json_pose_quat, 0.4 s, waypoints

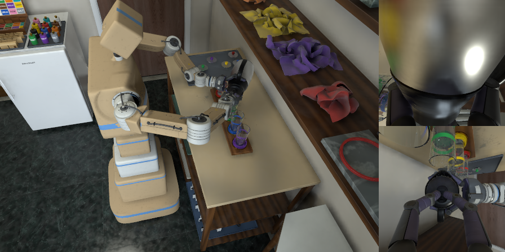R 574 -74 231, 50 74 -45, -82 57 0, 5, tips 0 -11 146, 0 11 147. L 637 -28 228, 86 -51 4, 8 21 97, 75, tips 0 45 145, 0 -46 145. Base. Camera 100 -1020 1205, 15 62 -77, 97 -22 2
{"right": {"position": [0.574, -0.074, 0.231], "rotation": [0.462, -0.396, 0.755, 0.245], "gripper": 0.005, "thumb": [0.000, -0.011, 0.146], "index": [0.000, 0.011, 0.147]}, "left": {"position": [0.637, -0.028, 0.228], "rotation": [0.662, 0.560, 0.407, 0.286], "gripper": 0.075, "thumb": [0.000, 0.045, 0.145], "index": [0.000, -0.046, 0.145]}, "base": [0.000, 0.000, 0.000]}

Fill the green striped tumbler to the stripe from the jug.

{"right": {"position": [0.582, -0.063, 0.231], "rotation": [0.464, -0.393, 0.757, 0.240], "gripper": 0.004}, "left": {"position": [0.637, -0.028, 0.230], "rotation": [0.655, 0.570, 0.399, 0.295], "gripper": 0.060, "thumb": [0.000, 0.021, 0.142], "index": [0.000, 0.002, 0.133]}, "base": [0.000, 0.000, -0.001]}
